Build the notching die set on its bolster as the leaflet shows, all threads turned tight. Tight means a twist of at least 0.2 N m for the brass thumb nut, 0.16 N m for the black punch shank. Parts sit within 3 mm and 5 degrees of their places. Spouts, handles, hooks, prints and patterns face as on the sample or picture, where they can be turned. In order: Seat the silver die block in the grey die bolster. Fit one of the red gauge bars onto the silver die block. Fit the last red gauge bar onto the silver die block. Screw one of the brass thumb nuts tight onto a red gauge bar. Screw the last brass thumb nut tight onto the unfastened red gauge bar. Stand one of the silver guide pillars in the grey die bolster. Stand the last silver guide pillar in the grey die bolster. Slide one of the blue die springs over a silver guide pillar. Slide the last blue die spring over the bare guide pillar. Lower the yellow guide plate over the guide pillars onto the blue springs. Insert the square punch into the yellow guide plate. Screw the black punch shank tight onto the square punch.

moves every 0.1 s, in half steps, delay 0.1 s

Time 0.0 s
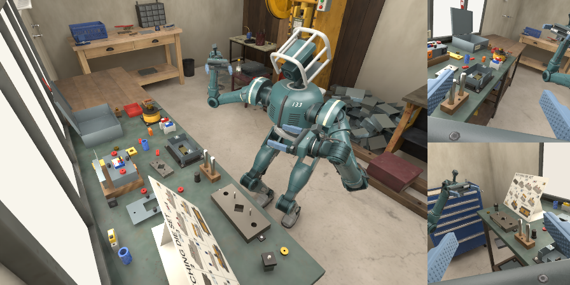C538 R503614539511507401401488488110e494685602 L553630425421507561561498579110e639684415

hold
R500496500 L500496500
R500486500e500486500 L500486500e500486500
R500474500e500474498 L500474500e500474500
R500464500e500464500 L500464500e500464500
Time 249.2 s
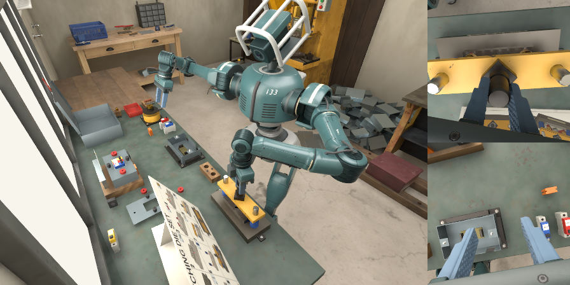C538 R429637502475595482443500583056e456617578 L518664387500600500519500402024e590619370

hold
hold
hold
L500500500500492500510
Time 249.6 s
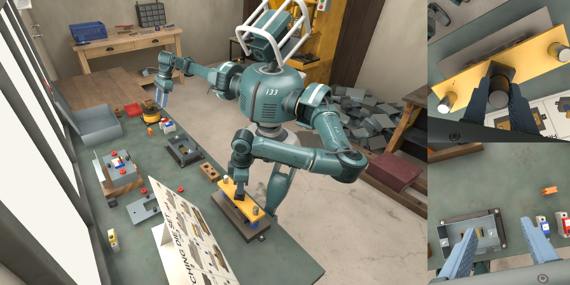C538 R429637502475595482443500583056e456617578 L518664387500600500491500400024e590619370

L500500500500478500509
L500500500500444500500
L500500500500410498500
L500500500500394498500e498490498
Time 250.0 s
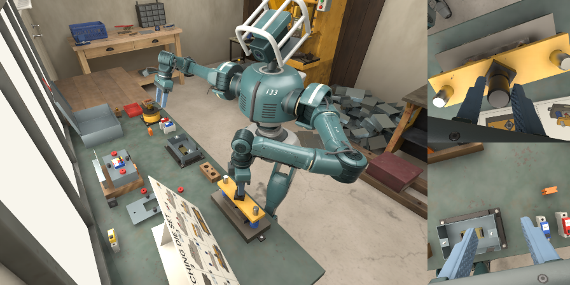C538 R429637502475595482443500583056e456617578 L518664387500600500513500401033e590619370

L500500500500390500500
L500498500498390500500
L500500500500392500500
L500500500500392500500
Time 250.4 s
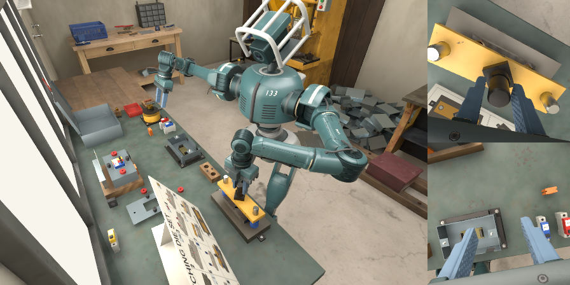C538 R429637502475595482443500582056e455618578 L518664387501600500581499442033e590618370

L500500500500390500500
L500500500498392500500
L500500500500392500500
L500500500500390500500
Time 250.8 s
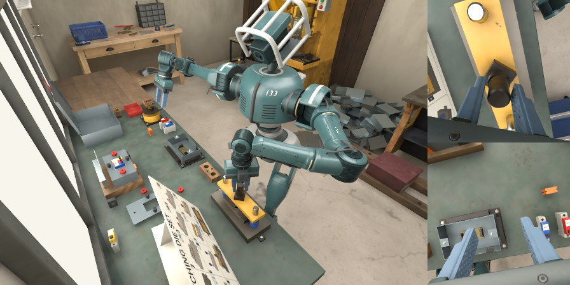C538 R429637502475595482443500582056e455618578 L518664387500600500598500520033e590618370

L500500500500392498500
L500500500500392498500
L500500500500392500500e500492500
L500502500498390500500
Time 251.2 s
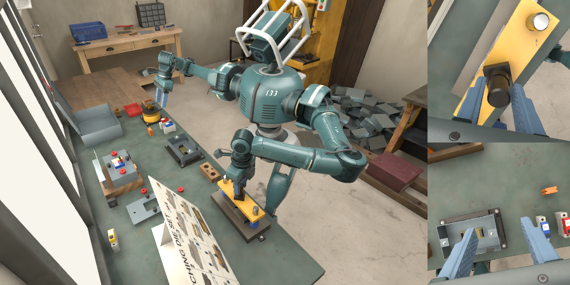C538 R429637502475595482443500582056e455618578 L518664387501600500552499586033e590618370

L500500500498390500500
L498500500500392500500
L500500500500392500500
L500500500500390500500
